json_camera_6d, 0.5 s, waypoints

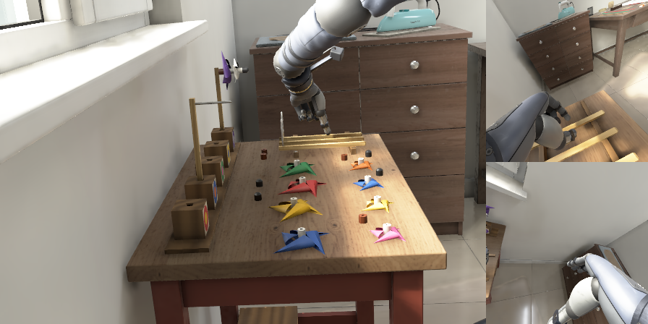R 374 -518 1525, 8 95 29, -76 -13 64, 96, tips 15 -12 123, 21 106 124, 4 106 125, -13 107 122, -28 104 102. L 202 -84 1445, 40 88 25, -8 30 -95, 8, tips 15 -31 125, 15 -64 126, 6 -43 74, -10 -41 66, -21 -39 59. Base. Camera 393, -8 -95 -29
{"right": {"position": [0.374, -0.518, 1.525], "rotation": [-0.648, 0.271, -0.712, -0.757, -0.125, 0.641], "gripper": 0.096, "thumb": [0.015, -0.012, 0.123], "index": [0.021, 0.106, 0.124], "middle": [0.004, 0.106, 0.125], "ring": [-0.013, 0.107, 0.122], "little": [-0.028, 0.104, 0.102]}, "left": {"position": [0.202, -0.084, 1.445], "rotation": [0.914, -0.360, -0.186, -0.075, 0.299, -0.951], "gripper": 0.008, "thumb": [0.015, -0.031, 0.125], "index": [0.015, -0.064, 0.126], "middle": [0.006, -0.043, 0.074], "ring": [-0.010, -0.041, 0.066], "little": [-0.021, -0.039, 0.059]}, "base": [0.000, 0.000, 0.000]}

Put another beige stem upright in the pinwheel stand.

{"right": {"position": [0.374, -0.518, 1.525], "rotation": [-0.648, 0.271, -0.712, -0.757, -0.125, 0.641], "gripper": 0.096, "thumb": [0.015, -0.012, 0.123], "index": [0.021, 0.106, 0.124], "middle": [0.004, 0.106, 0.125], "ring": [-0.013, 0.107, 0.122], "little": [-0.028, 0.104, 0.102]}, "left": {"position": [0.204, -0.064, 1.450], "rotation": [0.913, -0.366, -0.179, -0.065, 0.304, -0.950], "gripper": 0.008, "thumb": [0.016, -0.031, 0.125], "index": [0.015, -0.064, 0.126], "middle": [0.006, -0.043, 0.074], "ring": [-0.010, -0.041, 0.066], "little": [-0.022, -0.040, 0.059]}, "base": [0.000, 0.000, 0.000]}
